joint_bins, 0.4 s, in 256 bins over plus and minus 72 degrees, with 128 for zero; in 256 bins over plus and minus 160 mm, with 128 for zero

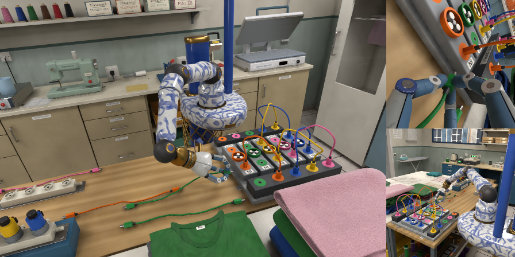R joints 46 71 25 60 21 84 -69, 559 -130 61, -1 82 -58, 86 30 41, 10, tips 0 -14 145, 10 6 143, -12 6 144. Torso joints 585. Base. Camera 1168 -388 612, -85 21 -48, 27 96 -7

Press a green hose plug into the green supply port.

127 125 128 131 127 125 127 18 128 129 128 128 127 128 129 127 127 128 128 128 128
